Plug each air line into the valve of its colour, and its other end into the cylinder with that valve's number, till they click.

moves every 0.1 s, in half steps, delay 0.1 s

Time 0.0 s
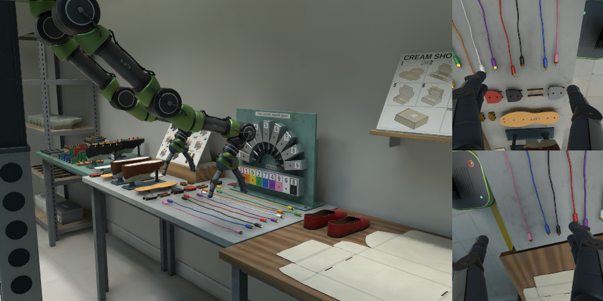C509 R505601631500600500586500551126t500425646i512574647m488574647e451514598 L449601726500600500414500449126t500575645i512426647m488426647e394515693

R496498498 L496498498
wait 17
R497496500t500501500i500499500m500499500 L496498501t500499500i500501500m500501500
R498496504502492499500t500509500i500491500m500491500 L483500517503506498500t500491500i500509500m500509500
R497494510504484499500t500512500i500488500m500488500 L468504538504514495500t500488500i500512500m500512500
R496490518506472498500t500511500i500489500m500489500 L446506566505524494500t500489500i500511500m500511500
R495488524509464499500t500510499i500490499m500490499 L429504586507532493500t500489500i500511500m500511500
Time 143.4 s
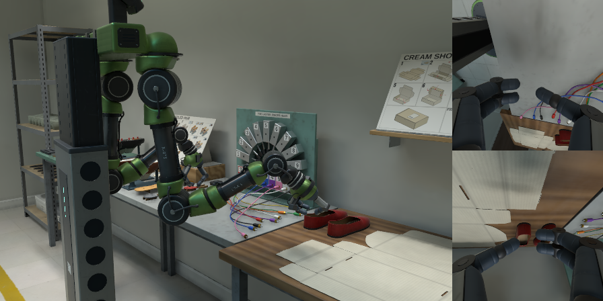C509 R577606576535581546421499562023t500480630i512520630m488520630e465596565 L473609679506594468580515558023t500520630i512481630m488481630e387595654

B503431480
B502433481
B502436482
B502440483
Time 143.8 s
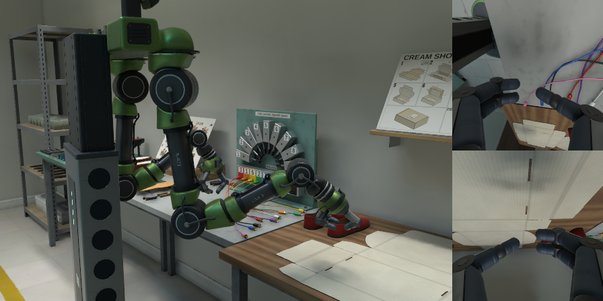C509 R592606541538581544425499566023t500480630i512520630m488520630e479596537 L494610650504594467584515553023t500520630i512481630m488481630e407595631

R496498501499500498500 B502445484
R497498502 B502450485
B502456487
B501462489
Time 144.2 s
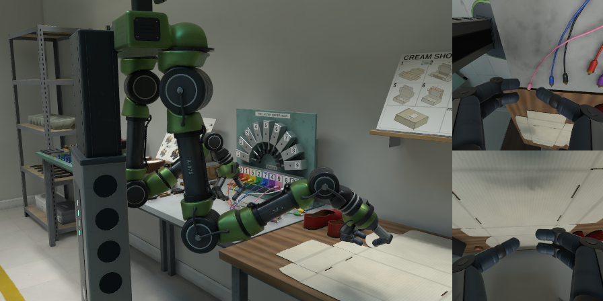C509 R602606512540581542428499570023t500480630i512520630m488520630e488596514 L509609626502595467586515549023t500520630i512481630m488481630e421595611

B501469491
B501476493
B501483495
B500491497
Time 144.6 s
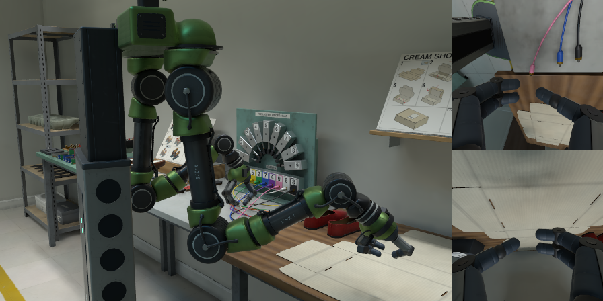C509 R607606495542581541430500572023t500480630i512520630m488520630e493596500 L517609612501595467587515546023t500520630i512481630m488481630e429595599

hold
hold
hold
hold
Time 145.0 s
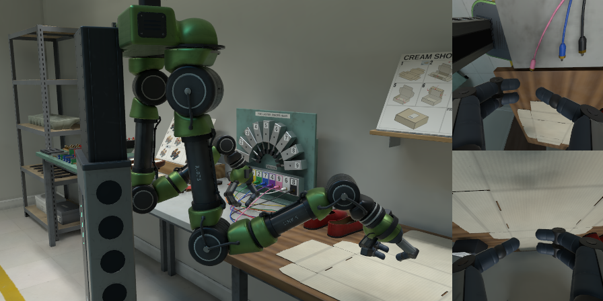C509 R607606493542581541431500572023t500480630i512520630m488520630e494596498 L519609610501594467588515546023t500520630i512481630m488481630e430595597

hold
L501516492
L503536488
L503560483500502500500
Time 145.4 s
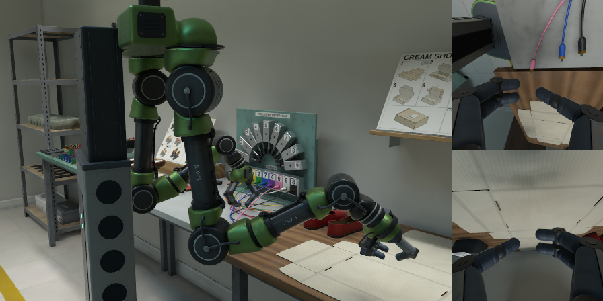C509 R607606493542581541431500572023t500480630i512520630m488520630e494596498 L519610609501594467588515546023t500520630i512481630m488481630e430595597

L504574482
L502574489
L499564496
L498546501
